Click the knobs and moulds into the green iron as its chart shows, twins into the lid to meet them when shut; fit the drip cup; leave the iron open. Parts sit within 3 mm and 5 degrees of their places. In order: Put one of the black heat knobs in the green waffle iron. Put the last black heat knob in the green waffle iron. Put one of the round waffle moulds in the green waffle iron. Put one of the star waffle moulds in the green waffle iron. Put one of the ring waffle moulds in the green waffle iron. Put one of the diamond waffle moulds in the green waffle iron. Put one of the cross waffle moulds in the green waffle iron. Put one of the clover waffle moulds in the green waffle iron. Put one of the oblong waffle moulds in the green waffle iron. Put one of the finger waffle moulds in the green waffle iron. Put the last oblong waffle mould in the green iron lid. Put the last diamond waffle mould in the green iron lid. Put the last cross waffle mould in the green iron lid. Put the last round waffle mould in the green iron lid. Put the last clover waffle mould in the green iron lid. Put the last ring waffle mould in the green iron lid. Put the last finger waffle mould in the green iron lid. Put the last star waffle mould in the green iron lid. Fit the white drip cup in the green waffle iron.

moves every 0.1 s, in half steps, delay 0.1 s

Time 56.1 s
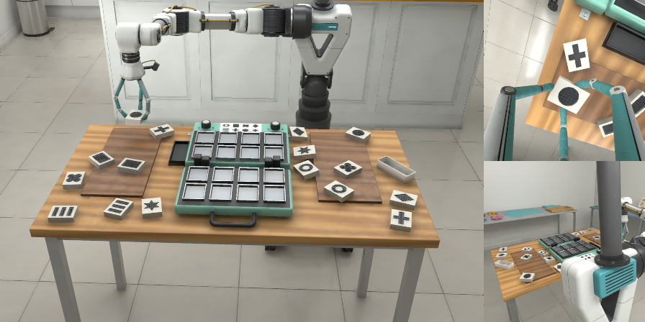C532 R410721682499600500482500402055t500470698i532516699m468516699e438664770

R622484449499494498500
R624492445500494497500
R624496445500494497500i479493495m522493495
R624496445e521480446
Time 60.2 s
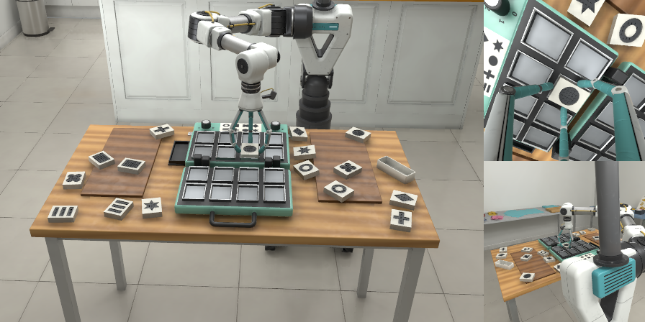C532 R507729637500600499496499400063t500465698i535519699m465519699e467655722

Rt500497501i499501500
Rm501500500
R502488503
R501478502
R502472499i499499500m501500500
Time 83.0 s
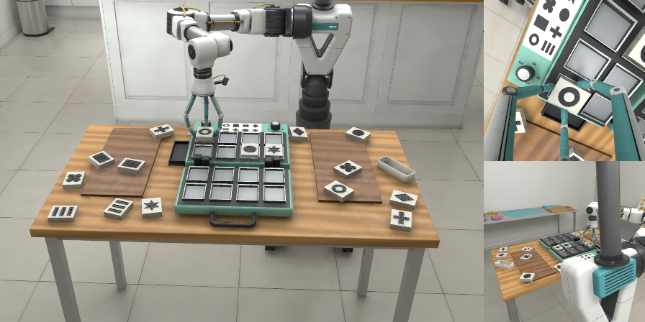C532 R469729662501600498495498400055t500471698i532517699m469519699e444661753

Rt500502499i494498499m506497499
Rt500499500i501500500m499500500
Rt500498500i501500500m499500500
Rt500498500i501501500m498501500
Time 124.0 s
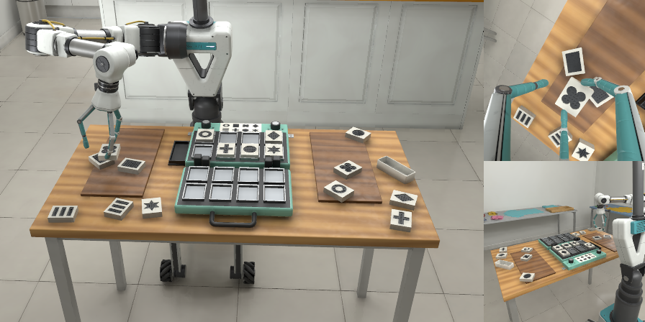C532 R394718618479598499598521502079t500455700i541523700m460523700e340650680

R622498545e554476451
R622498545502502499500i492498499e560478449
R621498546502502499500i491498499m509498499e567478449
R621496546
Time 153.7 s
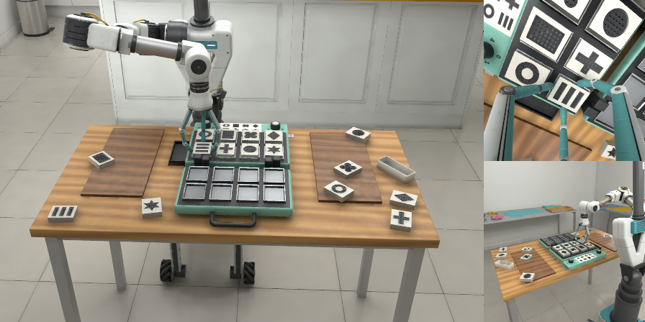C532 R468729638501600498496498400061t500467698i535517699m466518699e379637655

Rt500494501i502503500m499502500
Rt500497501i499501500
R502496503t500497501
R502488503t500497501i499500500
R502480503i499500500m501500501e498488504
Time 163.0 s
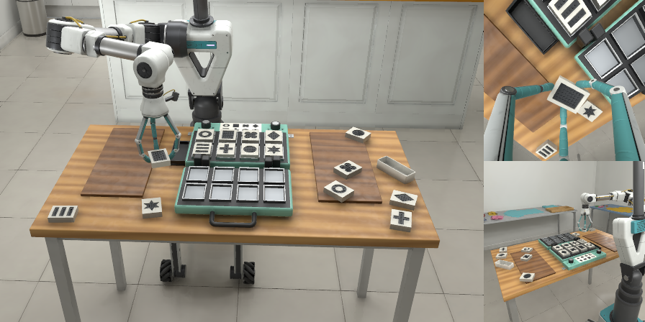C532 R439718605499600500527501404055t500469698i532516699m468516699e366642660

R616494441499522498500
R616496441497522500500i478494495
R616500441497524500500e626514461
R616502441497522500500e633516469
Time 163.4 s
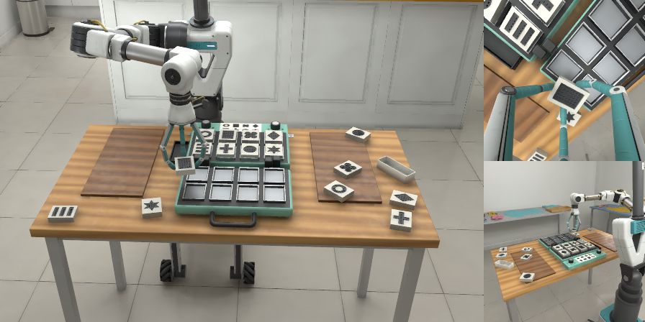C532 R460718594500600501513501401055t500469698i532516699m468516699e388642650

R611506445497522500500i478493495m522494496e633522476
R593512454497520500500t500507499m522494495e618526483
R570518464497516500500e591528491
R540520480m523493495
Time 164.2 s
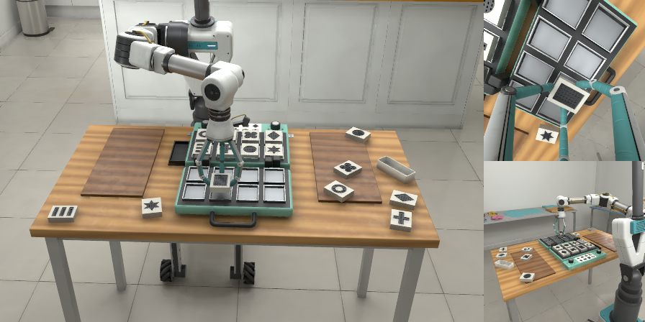C532 R485723581500600500496500400055t500470698i531516699m468516699e418647645

R502500503
Rm523494495
hold
hold
R504508502i477494495
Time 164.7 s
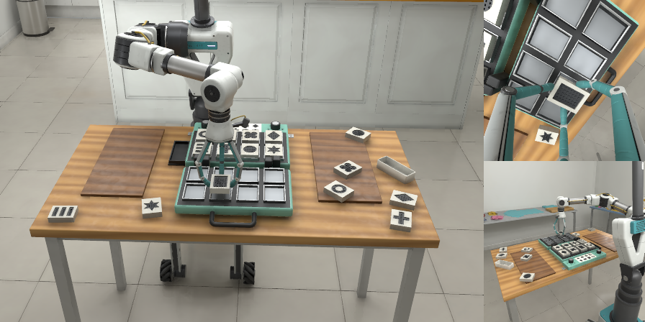C532 R485724581500600500496500400055t500470698i531517699m468517699e417648645

R505520504498500501500
R505526504497500502500
R502520503
R501512502
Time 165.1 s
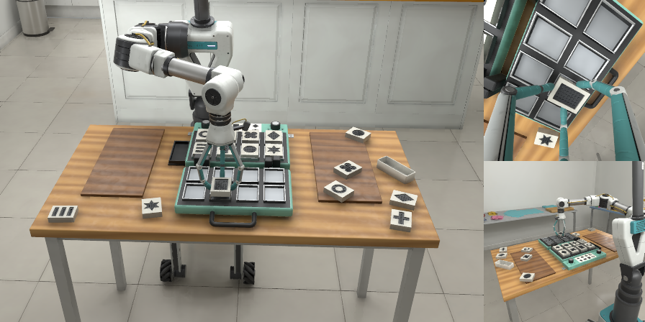C532 R485727581499600499496499400055t500470698i531517699m468517699e418649644

R501506502t500505499i483495496m518495496
Rt500502500i494498499m506498499
Rt500499500i501500500m499500500
Rt500499500i501501500m499501500
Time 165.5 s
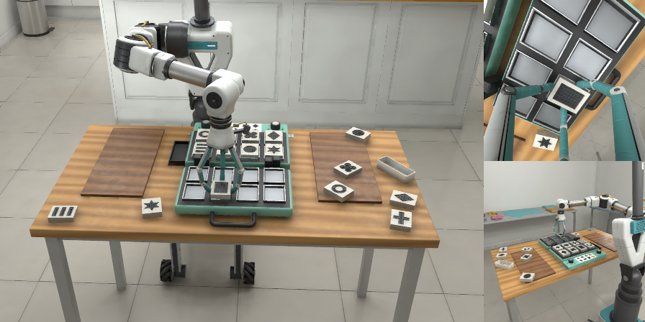C532 R485729581499600498496498400056t500470698i532517699m468517699e417650644

Rt500498500i501501500m499501500
Rt500498500i501501500m499502500
Rt500493500i504503500m496503500
Rt500492501m496504500
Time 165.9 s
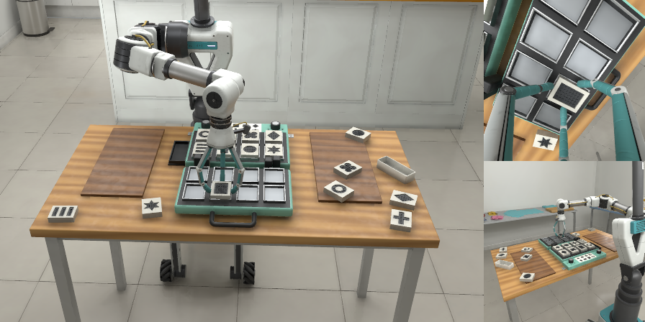C532 R485729581499600498496498400060t500467698i534518699m465518699e417650644

Ri502502500m498502500
Rt500497501i500501500m501501500
R502496503
R502488503t500499500
R502480503i499500500m501499500
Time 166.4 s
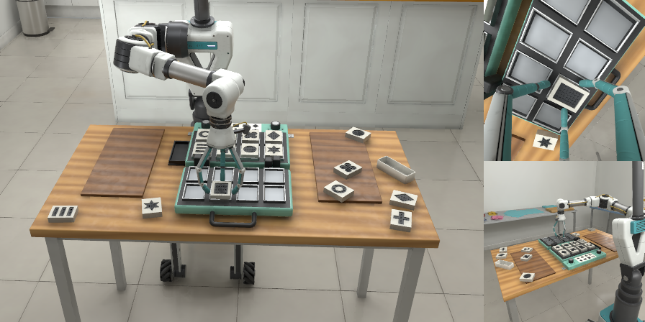C532 R485729581499600498496498400071t500459699i537521699m463521699e417650644

R500474500t500504500i495497500m505497500
R500476497502500499500t500502500i498499500m501499500
R500482493t500507500i495497500m505497500
R500492490502500499500t500505500i496498500
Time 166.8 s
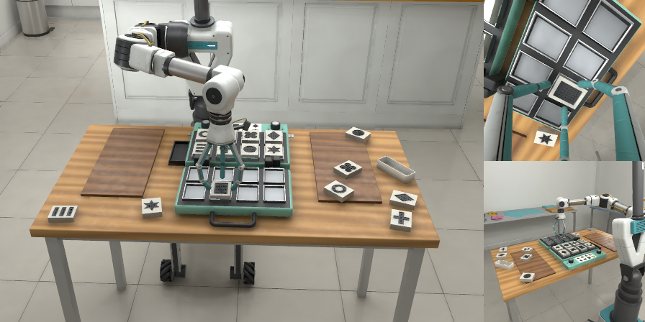C532 R485725580499600498496498400065t500461699i533519699m466519699e418649645

R500498490502500499500
R500502493t500505500i496498500m504498500
R500512497i496498500
R501522502m504498500e508510497
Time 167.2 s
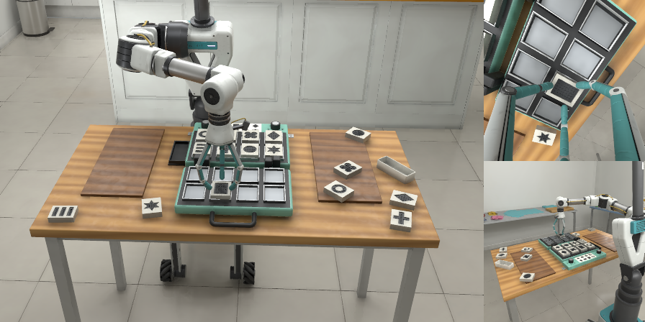C532 R485725578500600500496500400055t500467699i529517699m470517699e419650644

R501530502t500503499i496497499m504498499
R502534503t500509498i489493498m511494498
R503536500t500515496i481489495m519489495
R503532500t500517497i480489495m520488495
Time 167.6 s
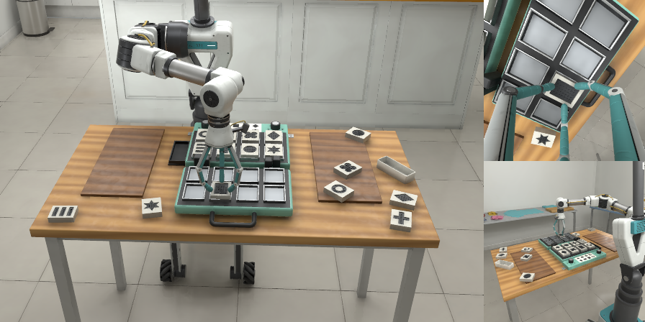C532 R485727578501600499496499400048t500470698i526515698m473516698e420650644

R502510496t500510499i493496498m508495498
R501486492t500499502i510506503m491505503
R501482492t500493503i519511505m482510505
Rt500490503i516509504m485509504
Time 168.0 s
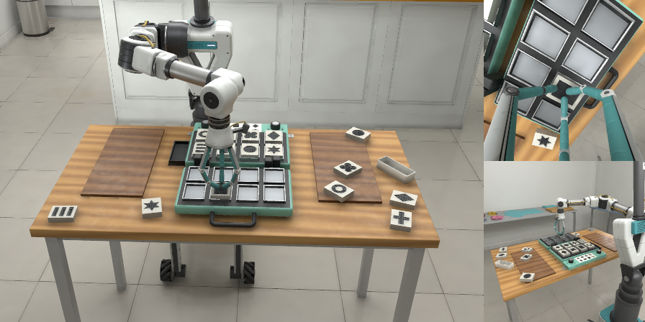C532 R485727579500600501496501400022t500477697i512507695m487507695e421651644

Rt500494501
hold
hold
R502482503
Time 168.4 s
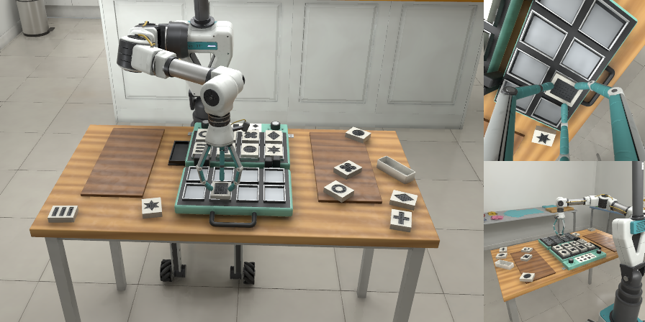C532 R485725578500600500496500400051t500468699i527516699m473516699e420650644

R502468503
R502458503
R502460503
R501472502
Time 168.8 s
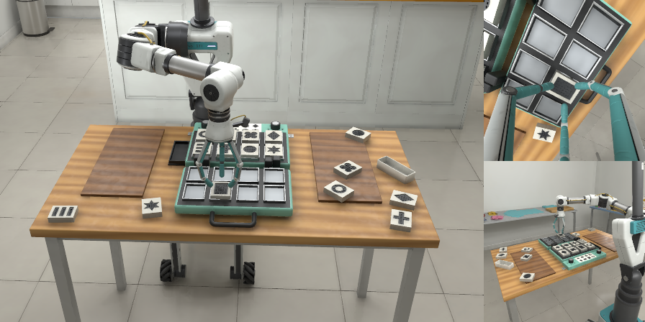C532 R485721578500600500496500400051t500468699i527516699m472516699e420648645

hold
hold
hold
hold
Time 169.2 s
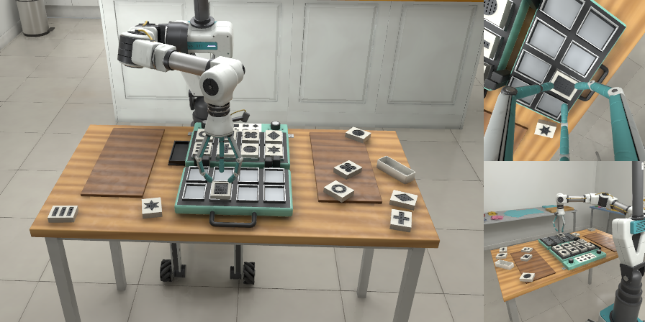C532 R485718578500600500496500400051t500468699i527516699m472516699e420647645

B501504503
B503513507
B505523513
B507532518
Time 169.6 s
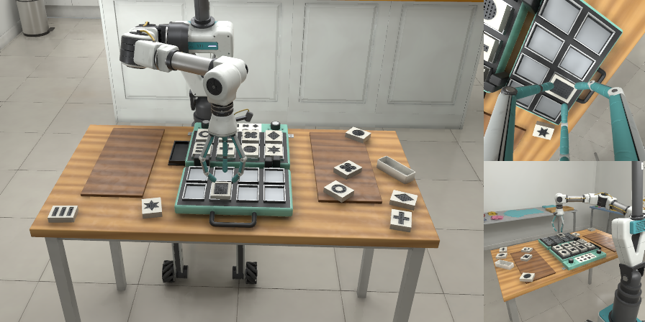C532 R489718577501600500497500400051t500468699i527516699m472516699e424647644

B508540523
R507498502 B509547527
B511553530
B512557533
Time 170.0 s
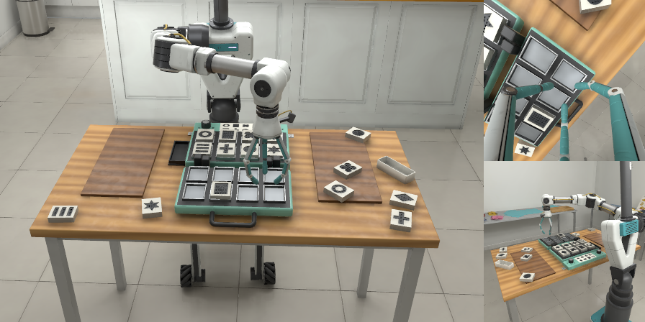C532 R522718576500600500505500400051t500468699i527516699m472516699e450647638

B512562536
B513565539
B513567540
B513567540
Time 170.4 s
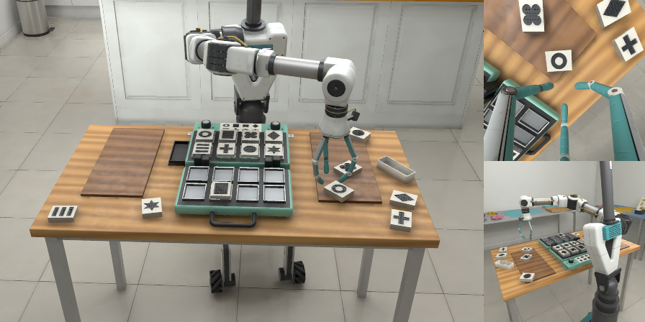C532 R570718577500600500516500401051t500468699i527516699m472516699e489647631

B513567539
B513565538
B512562536
B511557533
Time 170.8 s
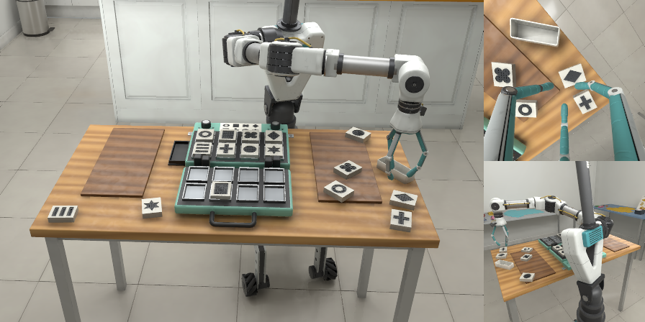C532 R619718584500600500527500404051t500468699i527516699m472516699e532647628

B510551530
B509544526
B508537522
B506529517
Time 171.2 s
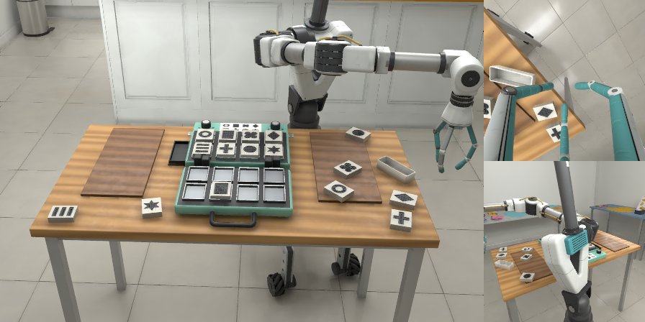C532 R655718594500600500535500406051t500468699i527516699m472516699e565647629

B504520512
B502511507
hold
hold
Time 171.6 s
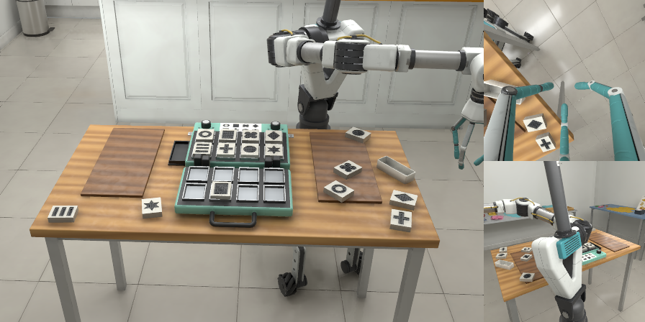C532 R668718598500600500538500408051t500468699i527516699m472516699e579647631

hold
hold
hold
R487498500500494500500t500499500i502501500m498501500 B500500500
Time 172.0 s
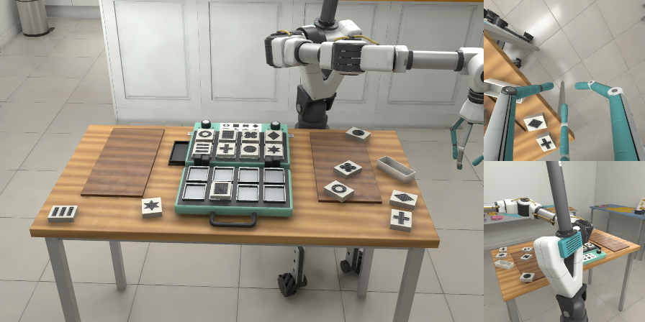C532 R666718597500600500538500408051t500468699i527516699m472516699e579647631

R471498495500488500500t500497500i503502500m497502500
R446498486500478500500t500496500i504502500m496502500
R427498480500470500500
R412498474500464500500t500495500i505503500m495503500e416498466
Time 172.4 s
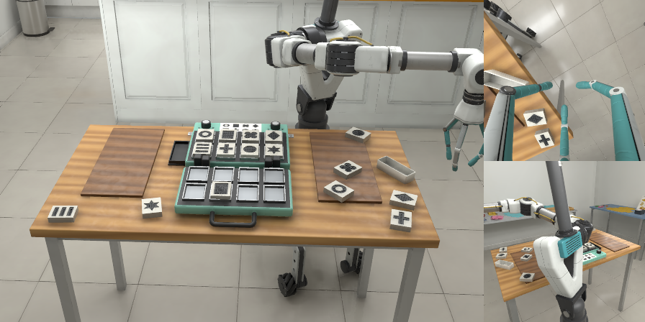C532 R660718596501600500547500412059t500464699i531518699m469518699e574647628

R404498473498460501500t500497500i503502500m497501500e411496470
R401500473498458501500t500493500i506503500m494503500
R402502474500458500500t500497500i502501500m498501500
R404508473501458502500t500495500i505503500m496503500
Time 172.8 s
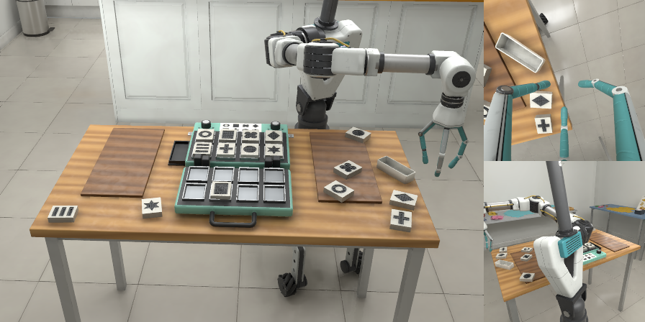C532 R643718590501600499567499426070t500458699i536521699m464520699e557645622

R404514473501458502500i503502500e417516483
R409522474500460503500e420518488
R416532476498462501500e429522489
R439542483498466501500
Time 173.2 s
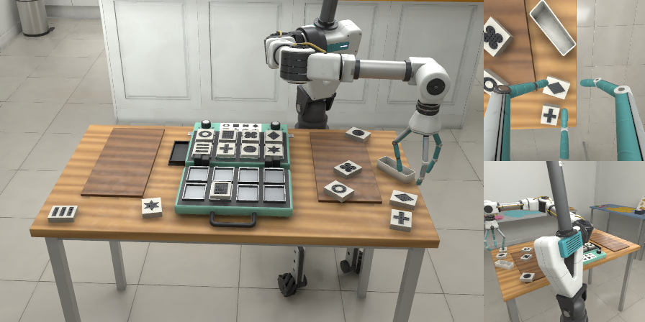C532 R625721585501600500584499446077t500455699i539523699m462522699e540648619

R463546491501474502500
R483538498501484502500
R496526501
R500514503
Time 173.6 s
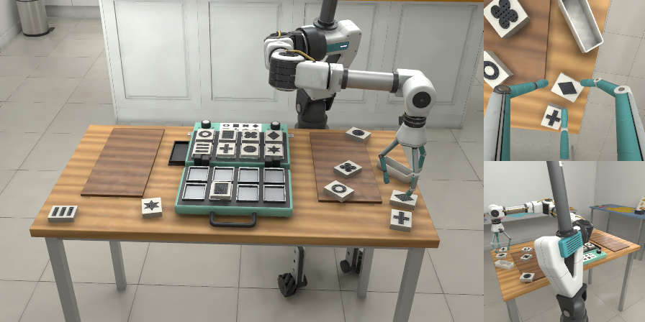C532 R618729583500600500591500459077t500455699i539523699m461523699e533652618

R502506503
R502502503
hold
hold
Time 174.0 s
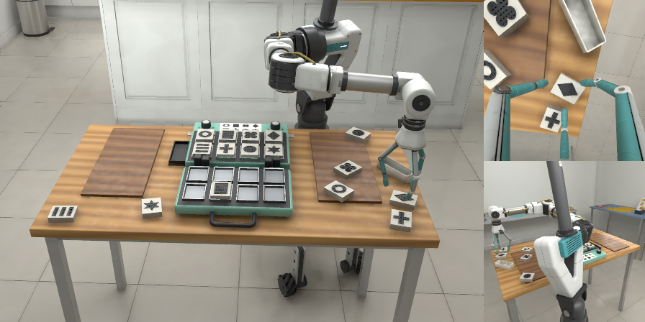C532 R618731583500600500591500459077t500455699i539523699m461523699e533654617

hold
R500518503
R500538503t500502500i498499500m501499500
R498550501t500505500i494496500m506496500
R498546501t500502500i498499500m501499500e502522496
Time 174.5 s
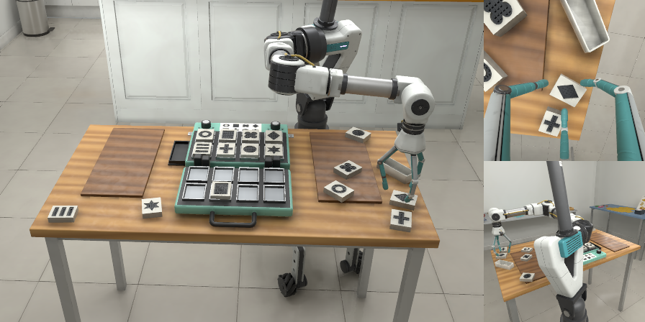C532 R618735583500600500591500459075t500456699i538522699m462522699e533655617

R500528503
hold
hold
Rt500503500i498499500m502499500
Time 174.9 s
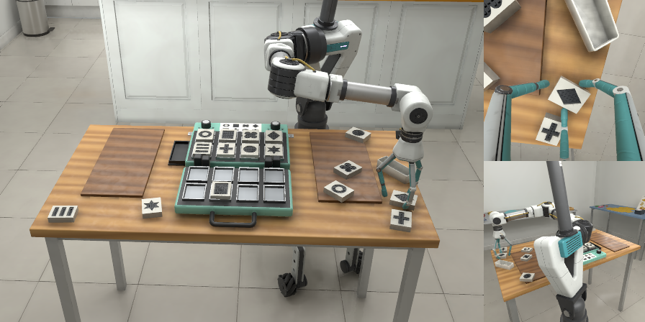C532 R618740583500600500591500459072t500457699i537521699m463521699e533658617

Rt500508500i493496500m507496500
Rt500501500i498499500m502499500
R501498502t500507499i491495499m509495499
Rt500511498i484491497m516491497
Rt500516497i478488495m521488495
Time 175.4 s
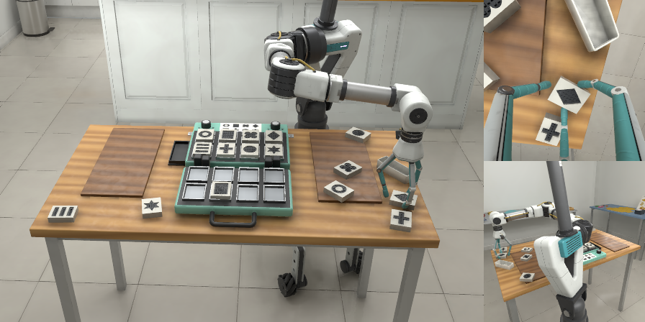C532 R618740583500600500591500459063t500462699i533519699m467519699e532658617

hold
Rm520491495
Rm521492495
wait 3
R500480503498502501500
R495456504498506501500
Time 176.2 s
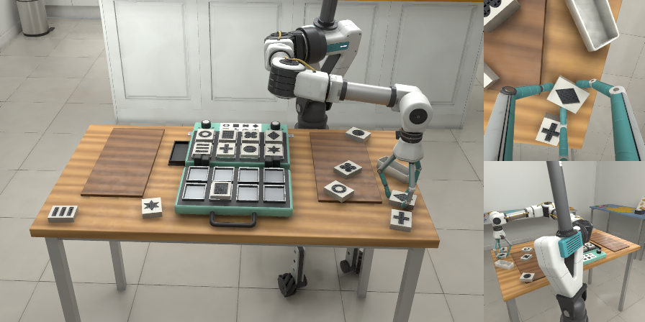C532 R618740583500600500591500459055t500469698i532516699m468516699e533658617

R482424503500518500500
R461402502500530500500
R432404499500538500500e438456515
R404418500500542500500e416458519
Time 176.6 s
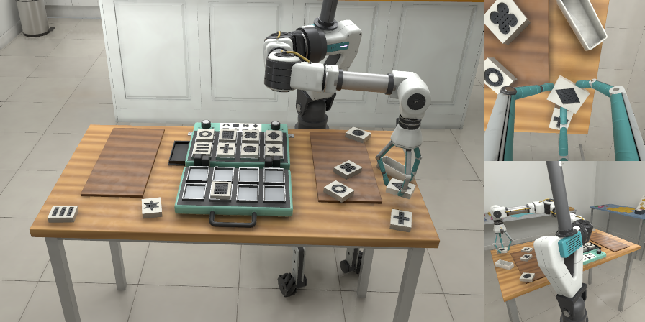C532 R614728583500600500585500448055t500469698i532516699m468516699e529653618

R383444499500544500500
R373466499500544500500
R369482497500544500500
R368490498500544500500e392510533
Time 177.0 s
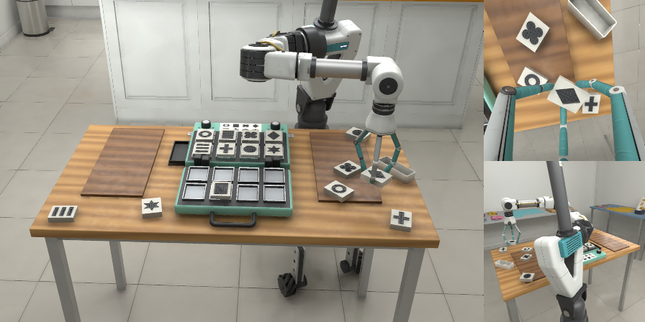C532 R593718582500600499568499427055t500469698i532516699m468516699e512647622

R368494498501544502500i479492495m521493495e394512539
R368496498501544502500e397514543
R368498498501544502500e404516546
R368496498500544500500
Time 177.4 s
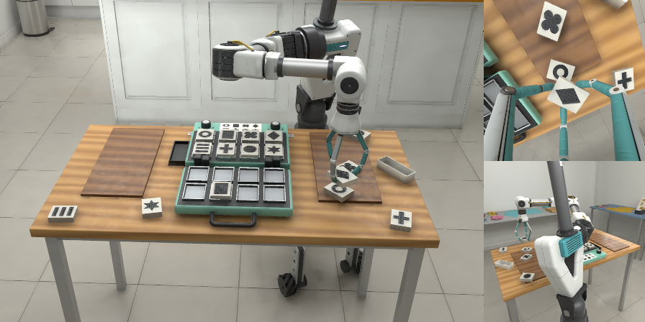C532 R568718581500600500545499411055t500469698i532516699m468516699e492649629

R368496498500542500500
R368498498500542500500
R368502498501544502500
R373506499501542502500
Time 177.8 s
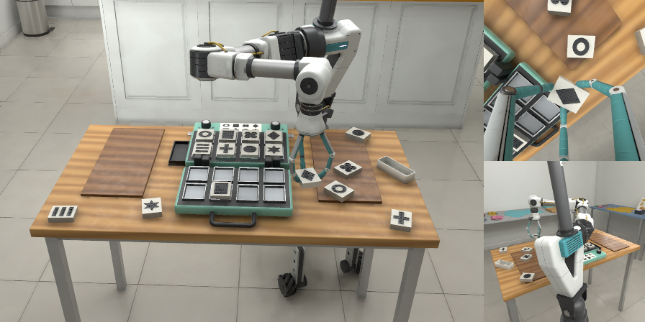C532 R544718580501600499520499402055t500469698i532516699m468516699e475654638

R393512499501536502500i478493494
R419518499500530500500e460522536
R453520501e476510521
R481516502498508501500e490504510
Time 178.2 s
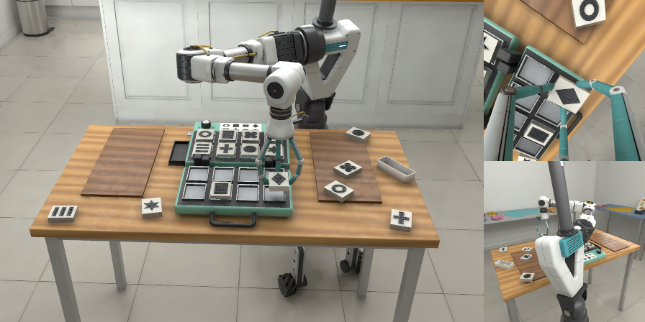C532 R525721580501600500497500400055t500470698i531516699m468516699e464659647

R497510502e500502500
Re502502499
R502500503
hold
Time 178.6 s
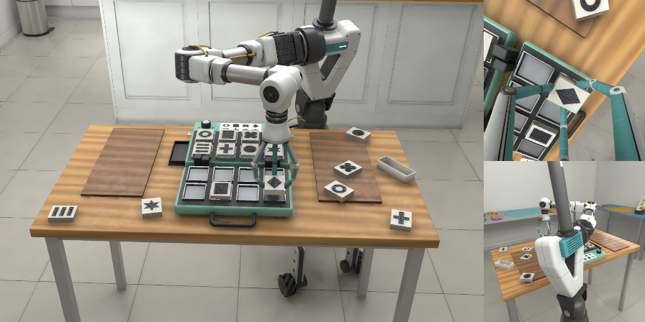C532 R524724579500600500496500400055t500470698i531516699m468516699e462660649

hold
Rt500508498m522493495
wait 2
R501508502498500501500
R500518500497500502500
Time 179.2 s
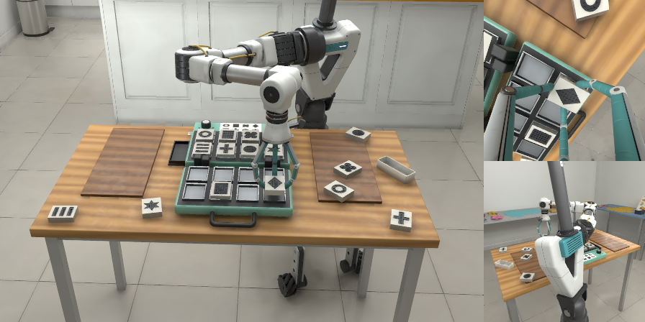C532 R524724579500600500496500400055t500470698i532517699m468517699e463660649

R500524500
R500520500
R501512502
R502506503t500506499i483495496m517495496
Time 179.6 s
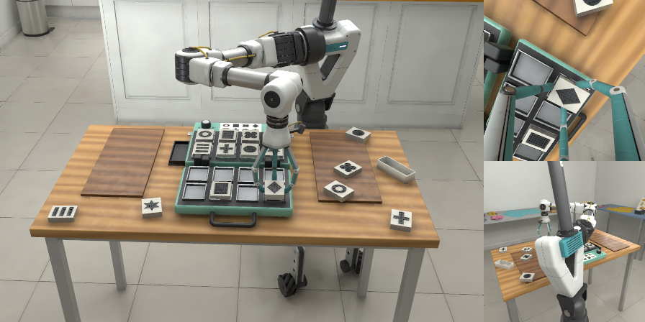C532 R524728579499600498496498400055t500470698i532517699m468517699e462661648

Rt500502500i494498499m506498499
Rt500499500i501500500m499500500
Rt500499500i501500500m499501500
Rt500498500i502501500m499501500
